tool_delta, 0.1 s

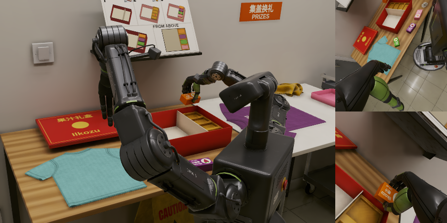R 125 594 1678, -17 96 22, -60 -28 75, 43, tips 15 16 124, 21 74 125, 4 74 125, -12 74 122, -28 71 109. L -108 406 918, 4 91 -41, 7 -41 -91, 96, tips 15 12 123, 21 -106 124, 4 -106 125, -13 -107 122, -28 -104 102. Base. Camera 731, 1 37 93, 100 -4 0

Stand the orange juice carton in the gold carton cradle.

R516481492499498509485t500508499i499496500m500498500r500499500l500500500 L500500500 B500500500
